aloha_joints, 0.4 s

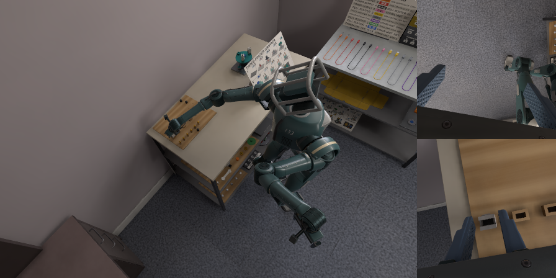R joints 78 35 -87 41 -123 71 77, 652 -472 80, 22 -44 -87, -89 -45 0, 34. L joints 104 -7 62 100 69 115 79, 314 475 379, 0 0 -100, 0 -100 0, 110. Torso joints 372. Base. Camera 601 585 1548, -9 -51 -85, -90 41 -15
[1.820, -0.125, 1.088, 1.748, 1.203, 2.011, 1.373, 1.00, 1.361, 0.611, -1.512, 0.714, -2.146, 1.247, 1.336, 0.31, 0.372, 0.000, 0.000, 0.000]

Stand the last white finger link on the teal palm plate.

[1.820, -0.124, 1.088, 1.748, 1.204, 2.011, 1.373, 1.00, 1.335, 0.592, -1.513, 0.675, -2.148, 1.213, 1.335, 0.31, 0.372, 0.000, 0.000, 0.000]
